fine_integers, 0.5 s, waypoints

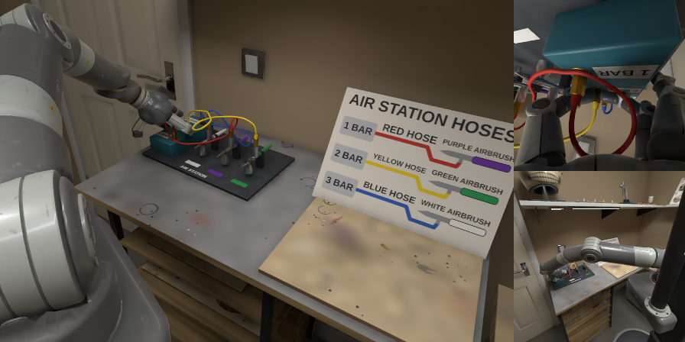R 558 651 966, 72 -4 -69, -2 100 -7, 7, tips 0 -19 159, 30 94 176, 0 11 160, -30 94 177. Camera 82 -305 1498, 52 65 -55, 79 -61 3
55836,65078,96645,-589,23344,-776,653,0,-1855,15927,3035,9411,17629,0,1128,15962,-3034,9398,17678

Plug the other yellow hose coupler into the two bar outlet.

55815,65010,96712,-589,23334,-789,1146,0,-2171,15938,3034,9422,17621,0,1436,16009,-3034,9336,17680
